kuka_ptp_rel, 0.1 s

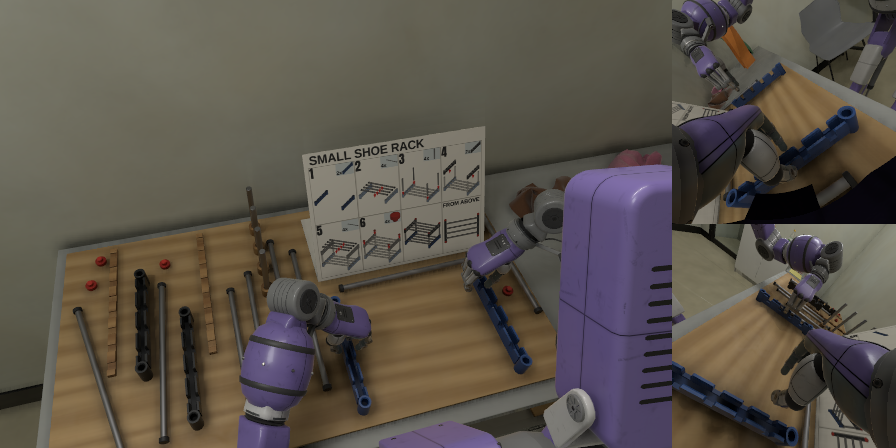R joints 95 51 -66 105 100 -70 -42, 469 -112 106, 0 0 -100, 1 100 0, 16, tips 15 25 124, 15 68 126, 6 43 74, -10 41 66. L joints 54 41 -17 109 84 -97 -57, 423 184 57, 1 0 -100, 8 100 0, 14, tips 16 -26 124, 15 -68 125, 7 -43 70, -10 -39 64. Torso joints 389. Base. Camera 18 352 982, 60 -19 -77, -26 -96 3

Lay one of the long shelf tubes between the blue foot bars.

R: GRIP(15.3)
L: PTP_REL {A1 0.92, A2 1.69, A3 0.22, A4 1.30, A5 2.21, A6 -0.20, A7 1.49}
L: GRIP(14.8)
